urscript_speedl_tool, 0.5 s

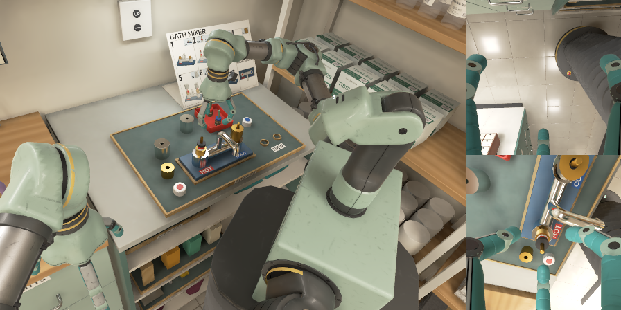R 23 618 790, 0 100 0, 43 0 -90, 64, tips 0 -40 147, 34 20 147, -35 20 147. L -176 548 251, 0 100 0, 42 0 91, 142, tips 0 82 147, 71 -41 147, -71 -41 147. Base. Camera 818, 10 69 71, 99 -14 0

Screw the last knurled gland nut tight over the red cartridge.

speedl(in_tool([-0.211, -0.036, 0.171, -0.01, 0.00, -1.79]), a=5) # right
rq_move(139) # right
set_thumb([0.000, 0.000, 0.000]) # right
set_index([0.000, 0.000, 0.000]) # right
set_middle([0.000, 0.000, 0.000]) # right
speedl(in_tool([0.000, -0.003, 0.001, 0.00, 0.00, 0.00]), a=5) # left
rq_move(0) # left
set_thumb([0.000, 0.000, 0.000]) # left
set_index([0.000, 0.000, 0.000]) # left
set_middle([0.000, 0.000, 0.000]) # left
set_base([0.000, 0.000, 0.000])
